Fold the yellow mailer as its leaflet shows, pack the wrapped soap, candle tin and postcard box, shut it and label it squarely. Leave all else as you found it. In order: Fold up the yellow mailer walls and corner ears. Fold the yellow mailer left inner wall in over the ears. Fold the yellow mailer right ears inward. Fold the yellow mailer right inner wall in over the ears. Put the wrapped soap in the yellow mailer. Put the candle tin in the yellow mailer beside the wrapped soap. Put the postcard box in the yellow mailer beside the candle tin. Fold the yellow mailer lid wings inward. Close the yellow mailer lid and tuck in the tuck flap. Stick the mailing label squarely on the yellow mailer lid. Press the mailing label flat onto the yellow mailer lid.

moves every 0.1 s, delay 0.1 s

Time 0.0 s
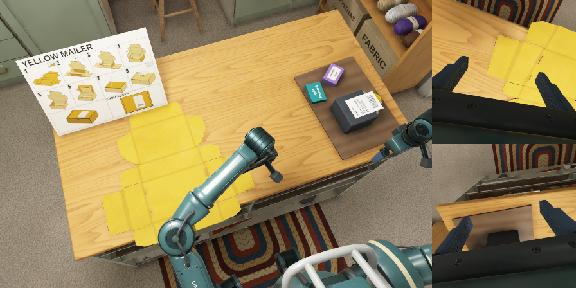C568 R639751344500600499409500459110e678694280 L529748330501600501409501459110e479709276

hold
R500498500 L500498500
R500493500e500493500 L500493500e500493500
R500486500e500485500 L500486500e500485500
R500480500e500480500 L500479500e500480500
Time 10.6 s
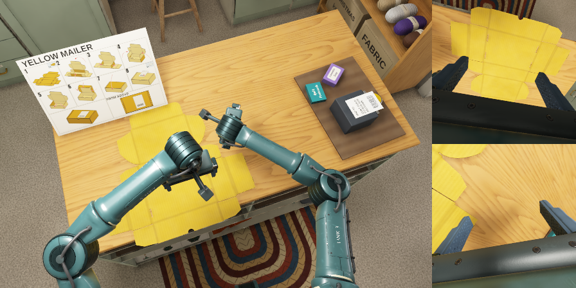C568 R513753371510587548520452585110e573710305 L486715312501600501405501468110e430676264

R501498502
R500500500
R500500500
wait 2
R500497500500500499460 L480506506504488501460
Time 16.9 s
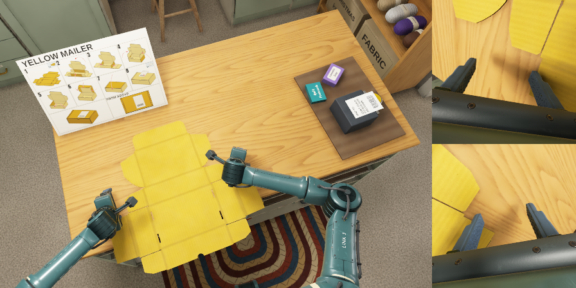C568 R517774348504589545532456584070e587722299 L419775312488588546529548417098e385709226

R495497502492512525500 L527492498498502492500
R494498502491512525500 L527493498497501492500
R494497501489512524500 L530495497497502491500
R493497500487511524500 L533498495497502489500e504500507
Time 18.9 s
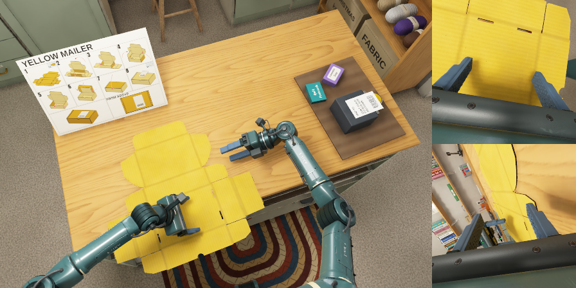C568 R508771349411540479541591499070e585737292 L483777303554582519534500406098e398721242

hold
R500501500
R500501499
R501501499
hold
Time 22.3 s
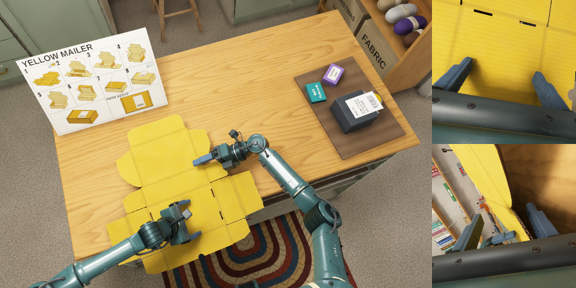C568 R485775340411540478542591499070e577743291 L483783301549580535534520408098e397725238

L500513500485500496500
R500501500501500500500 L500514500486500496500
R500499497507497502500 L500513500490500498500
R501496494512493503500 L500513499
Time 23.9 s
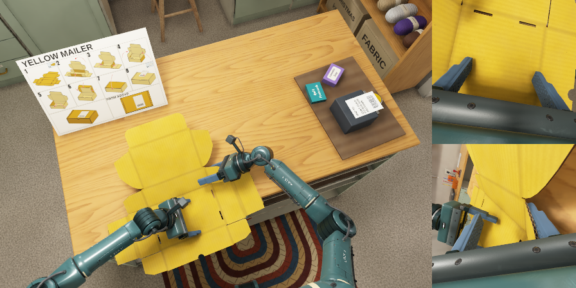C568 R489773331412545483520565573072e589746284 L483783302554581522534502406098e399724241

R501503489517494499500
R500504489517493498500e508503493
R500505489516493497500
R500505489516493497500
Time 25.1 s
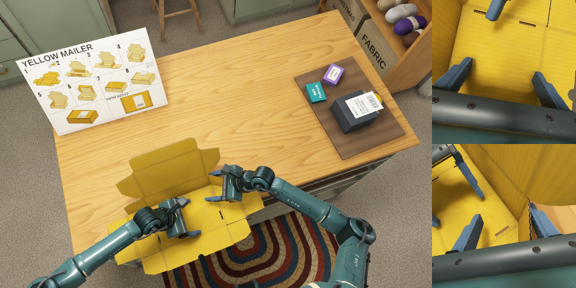C568 R493777323425566508505493600072e600743281 L483784302554581521534501406098e399724241

R498515492509495493500
R497520494
R498524495500498498500
R498525495
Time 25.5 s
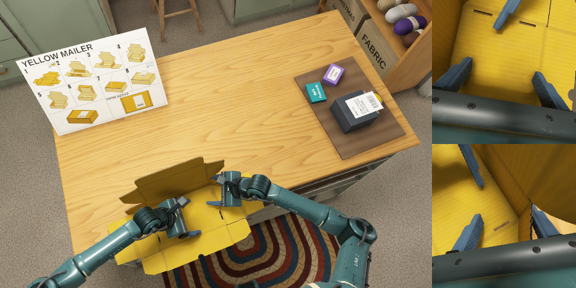C568 R493782321430570513500481598071e600744280 L483784302555581521534501406098e399724241

R499522496
hold
R499522497
hold
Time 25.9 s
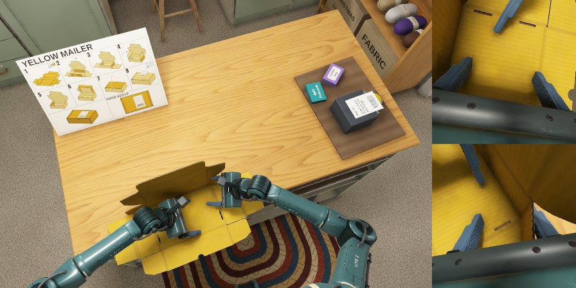C568 R493782321429569512499482598070e600744280 L483784302555581521534501406098e399724241

L501510499499499501500
L502497495501499500500
L504483490504499500500e491489495
L506475486510499499500
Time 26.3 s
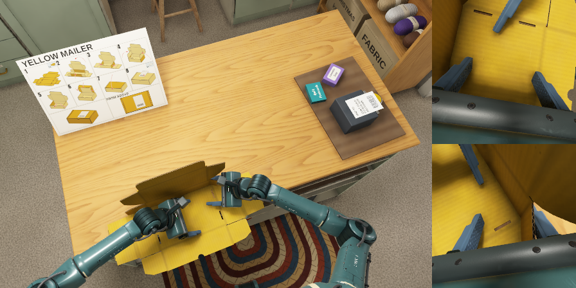C568 R493782321429569511499483599070e600744280 L484780299554581523535503406098e397722240

L507479481513500499500
L508487475514500499500
L510493472516501500500
L512502468516501502500
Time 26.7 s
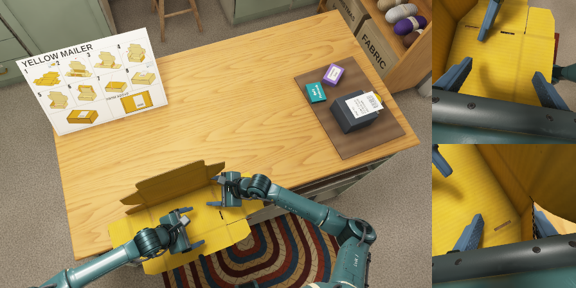C568 R493782321429569511499483599070e600744280 L488774290555575538535520409098e392724232

L513510467515500504500
L508519480510500503500
L501526497
L496524511
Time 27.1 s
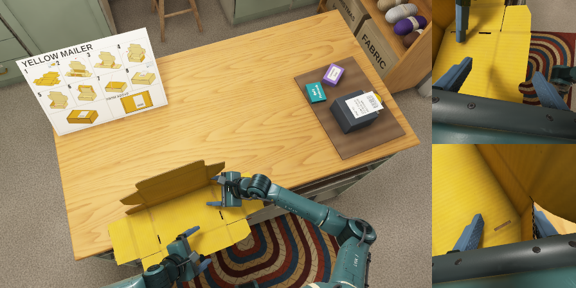C568 R493782321429569511499483599070e600744280 L492779279552569550533538414098e393735224

L494514516
L494495515
L494479512e495483509
L493472515e494478511
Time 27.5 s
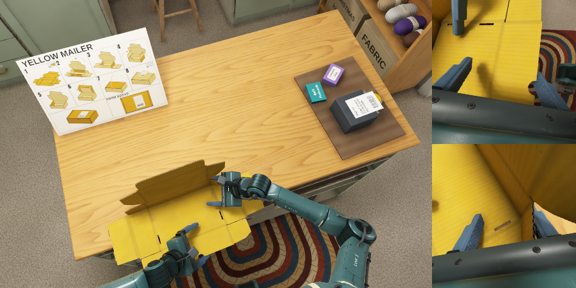C568 R493782321429569511499483599070e599744280 L490782283553569549533537413100e393732226

L492473520e495479511
L490476526e497481510
L489481531e498482510
L487489533e500485510
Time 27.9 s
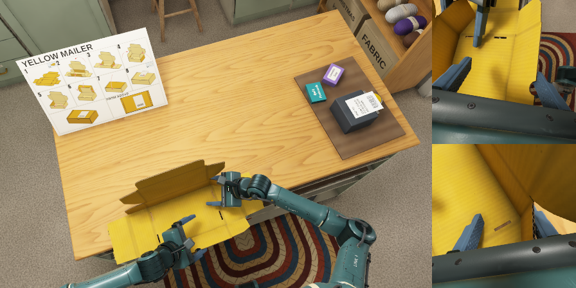C568 R493782321428569511499483599070e599744280 L487770291553569549532537413099e391723231

L487496532e501488509
L488502530
L489508527
L491511521
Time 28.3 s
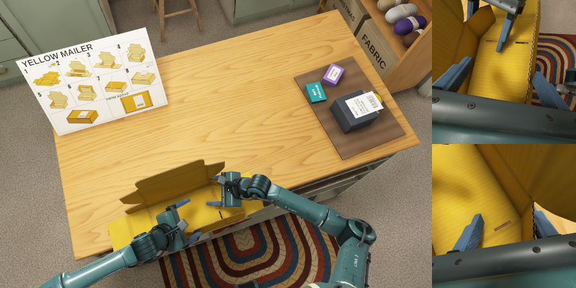C568 R493782321428569511499483599070e599744280 L483769301553569549533537413099e392719234

L492512517
L494509512
R500521496
hold
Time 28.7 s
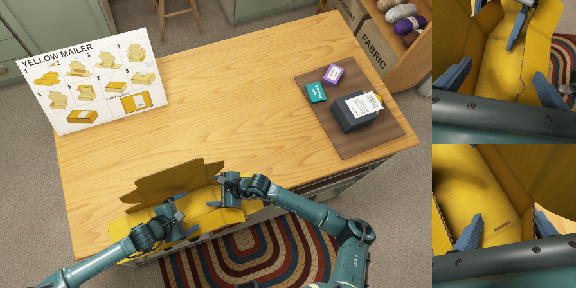C568 R493782321428569511499483599071e599744280 L482772305554569549533536413100e393719235

hold
L497495495
L497487484
L496486475500499500500
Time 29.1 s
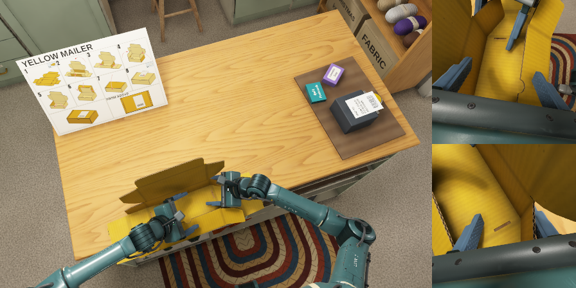C568 R493782321428569511499483599070e599744280 L482769302553569549533537413099e391719233

L492488472499499499500
L485491471497500497500
L476494471495501494500e479481465
L469497473493503491500e479478459
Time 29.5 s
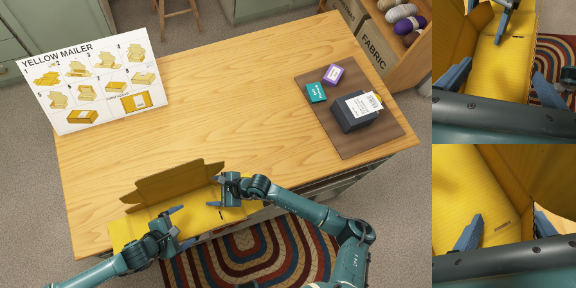C568 R493782321428569511500483599070e599744280 L477765290555569547535533412098e384715221

L464498476493503489500e482483453
L461501479493502488500e487496448
L459506480493502487500e493504450
L459511481493502487500e497504458
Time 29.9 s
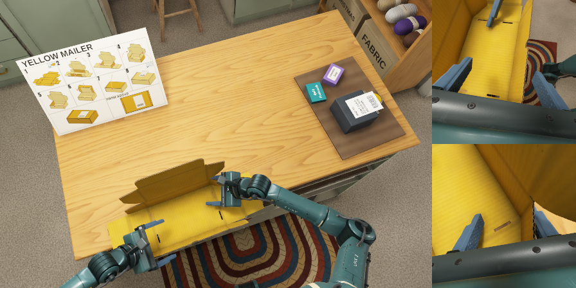C568 R493782321428569511500483599070e600744280 L461764280567563539536518408098e378712199

L462517484494502487500
L468523489495501488500
L477527494496501490500
L486523505497501493500
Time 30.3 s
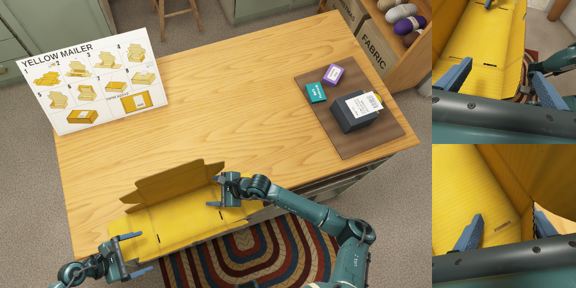C568 R493782321428569511500483599070e600744280 L446773273578553533537503407098e378715191

L492514519
L496507530
L497503535
L505501532
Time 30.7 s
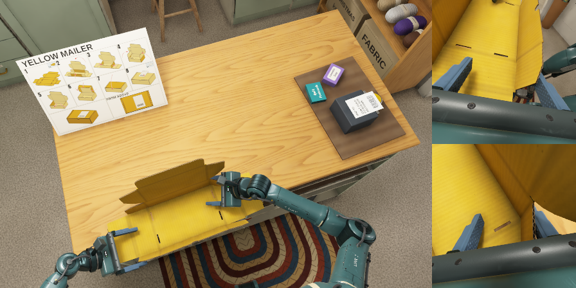C568 R493782321428569511500483599070e599744280 L442778282581550531536500407098e380721200

L519501526
L530502515
L535501507
L518500501
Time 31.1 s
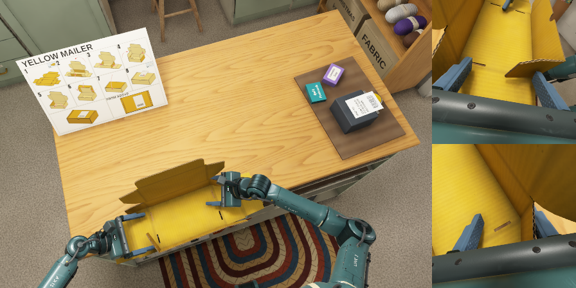C568 R493782321428569511500483599070e599744280 L453778290581550531535500406098e383724208

L489500496e497495493
L465501495e495493486
L459501497e495493485
L461501500e497496492
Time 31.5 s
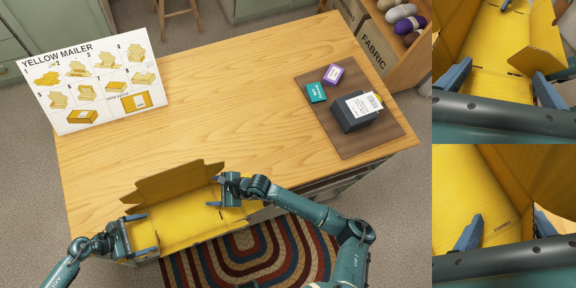C568 R493782321428569511500483599070e599744280 L445778289581550531536500407098e381722204

L462501505e499498498
L467501513
L474501523
L490501525
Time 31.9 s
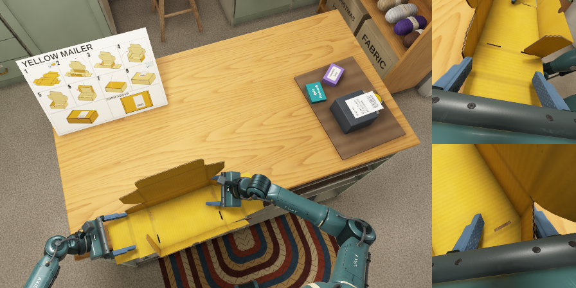C568 R493782321428569511500483599070e599744280 L429778293581550531536500407098e382722207

L510502518
L521502505
L520501490
L516501481
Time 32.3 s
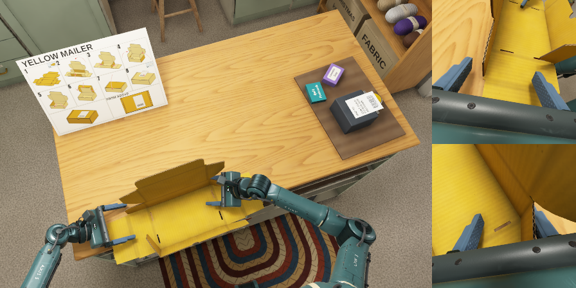C568 R493782321428569511500483599070e599744280 L434778297581550531536500407098e383723209

L515501476
L518501478
L521501482
L524501493
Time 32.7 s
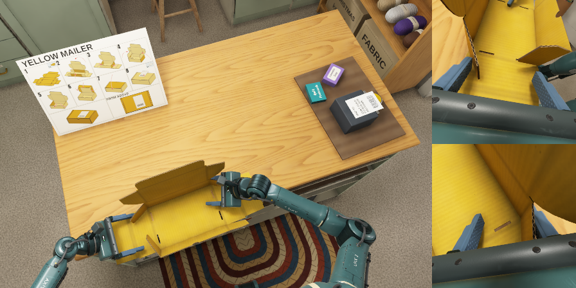C568 R493782321428569511499483599070e599744280 L443778286581550531536500407099e381722202

L524501506
L524501516e505504521
L524501519
L525501519
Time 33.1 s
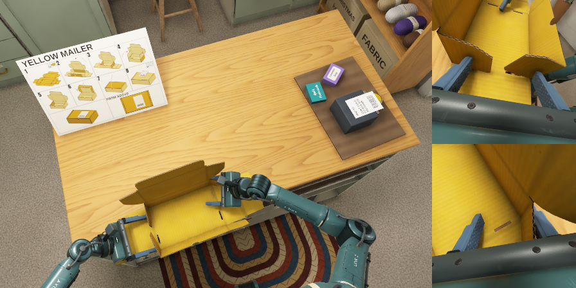C568 R493782321428569511499483599070e599744280 L452778290581550531536500407098e383723209

L527501517
L522501512
L510500506
L502501502
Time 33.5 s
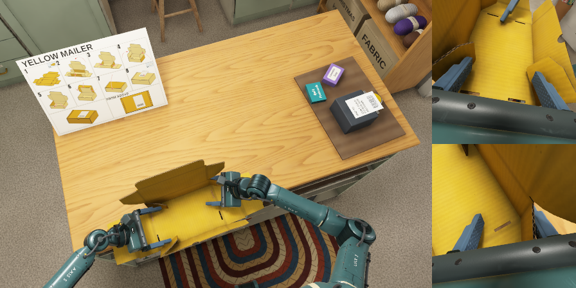C568 R493782321428569511499483599070e599744280 L462778295581550531536500407098e385725216

hold
hold
L480500494
L460499486
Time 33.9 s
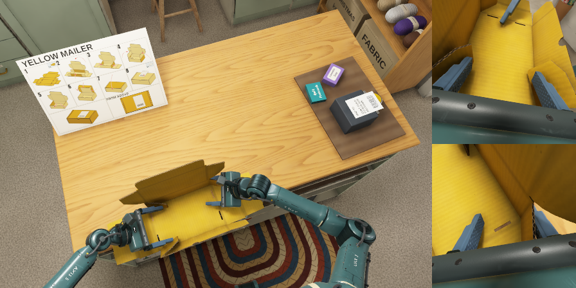C568 R493782321428569511499483599070e599744280 L461778295581550531536500407098e384725213

L451498481
L454498479500500501500
L457496474500499502500
L459495468499499503500
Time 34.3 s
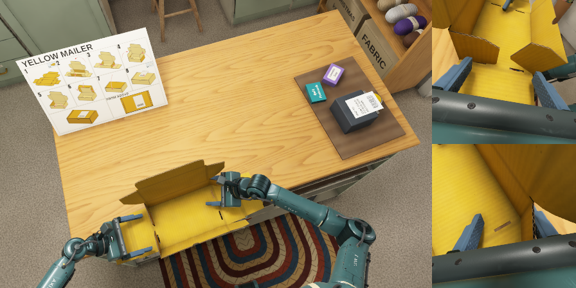C568 R493782321428569511499483599070e599744280 L439776284579551532537501407098e380719199

L464496463499498505500
L468499459499497507500
L476505456499495509500
L482511455499494511500
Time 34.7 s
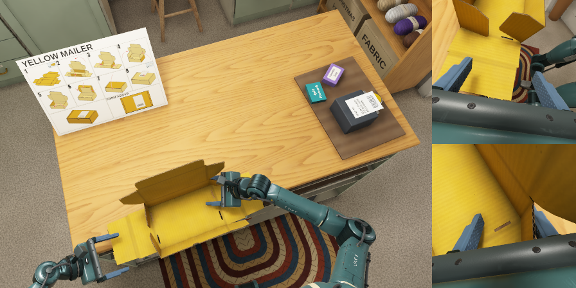C568 R493782321428569511499483599070e599744280 L426775269573558535540504409098e378708181

L489518461498494511500
L496524473498496509500
L500529487499498505500
L504530497
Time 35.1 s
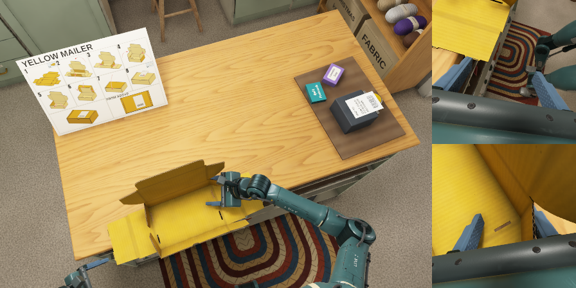C568 R493782321428569511499483599070e599744280 L423784253561569539546508412098e379702173

L513519506
L521505510
L517489509501499500500
L511476507504498500500
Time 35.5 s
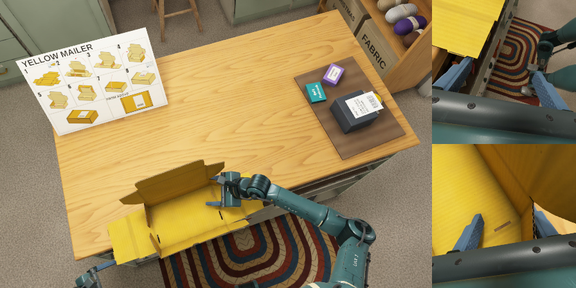C568 R493782321428569511499483599070e599744280 L428789255560569540548509413098e379705175

R501521496502499496500 L510468509508499501500
L511465510511500501500
L516466513512500501500
R501521497 L521470515512500502500
